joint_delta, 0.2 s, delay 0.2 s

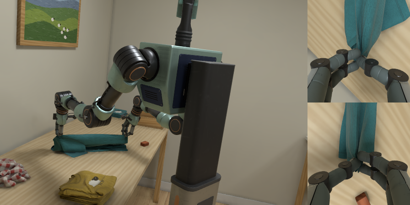R joints 14 -4 91 2 -85 9, 569 -192 100, 33 10 -94, 94 -17 31, 0, tips 0 -6 143, 12 6 145, -12 7 145. L joints 35 -4 61 4 -74 -19, 685 176 118, 37 -13 -92, -87 31 -39, 0, tips 0 5 142, 12 -5 145, -12 -6 145. Torso joints 824. Base. Camera -707 887 646, 69 -70 -19, -69 -72 12

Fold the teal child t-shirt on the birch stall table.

R478506492535499503500t500518490i500486492m500484492 L483503491489492499501t500482489i500514493m500516492
